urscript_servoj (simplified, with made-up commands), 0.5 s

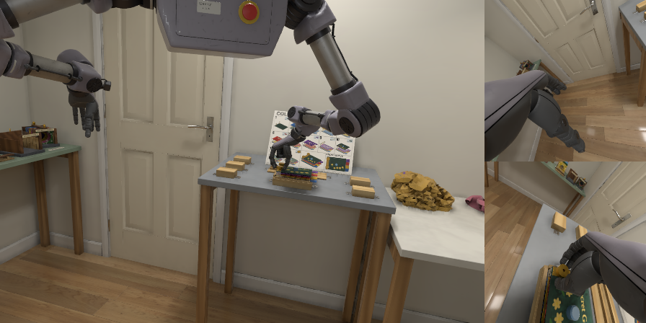R joints -18 33 110 51 -58 -36, 363 -350 77, 0 -2 -100, 76 65 -1, 28, tips 15 25 124, 22 68 125, 5 68 125, -11 40 66, -27 37 59. L joints -49 55 142 4 -54 53, 291 342 216, 0 0 -100, -100 0 0, 96, tips 15 12 123, 26 -105 124, 5 -106 125, -16 -106 122, -40 -102 103. Torso joints 757. Base. Camera -815 146 400, 93 -26 -24, -26 -96 7
right: servoj([-0.3210, 0.5763, 1.9256, 0.8873, -1.0078, -0.6277])
right: rq_move(182)
right: set_thumb([0.015, 0.025, 0.124])
right: set_index([0.022, 0.068, 0.125])
right: set_middle([0.005, 0.068, 0.125])
right: set_ring([-0.011, 0.040, 0.066])
right: set_little([-0.027, 0.037, 0.059])
left: servoj([-0.8605, 0.9586, 2.4841, 0.0651, -0.9503, 0.9201])
left: rq_move(0)
left: set_thumb([0.015, 0.012, 0.123])
left: set_index([0.026, -0.105, 0.124])
left: set_middle([0.005, -0.106, 0.125])
left: set_ring([-0.016, -0.106, 0.122])
left: set_little([-0.040, -0.102, 0.103])
set_torso([0.757])
set_base([0.000, 0.000, 0.0000])

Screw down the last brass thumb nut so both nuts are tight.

right: servoj([0.0037, 0.5403, 1.6496, 1.1884, -1.6569, -1.5711])
right: rq_move(192)
right: set_thumb([0.015, 0.029, 0.124])
right: set_index([0.022, 0.065, 0.126])
right: set_middle([0.005, 0.065, 0.125])
right: set_ring([-0.012, 0.040, 0.066])
left: servoj([-0.8617, 0.9587, 2.4846, 0.0636, -0.9509, 0.9206])
